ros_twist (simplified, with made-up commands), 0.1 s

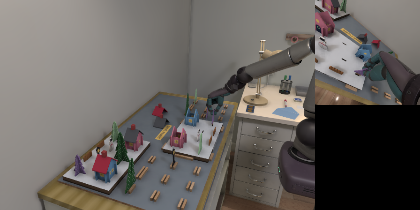R 470 -120 103, 5 1 -100, 100 -3 5, 0, tips 15 40 125, 24 53 126, 6 55 125, -10 43 56, -22 42 50. Base. Camera 282 1044 631, 36 -85 -39, -92 -39 0

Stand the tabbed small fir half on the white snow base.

twist: {linear: {x: -0.001, y: 0.000, z: -0.028}, angular: {x: -0.01, y: 0.02, z: -0.03}}
gripper: {position: 0.000}
thumb: {thumb_x: 0.000, thumb_y: 0.000, thumb_z: 0.000}
index: {index_x: 0.000, index_y: 0.000, index_z: 0.000}
middle: {middle_x: 0.000, middle_y: 0.000, middle_z: 0.000}
ring: {ring_x: 0.000, ring_y: 0.000, ring_z: 0.000}
little: {little_x: 0.000, little_y: 0.000, little_z: 0.000}
cmd_vel: {linear: {x: 0.000, y: 0.000}, angular: {z: 0.00}}
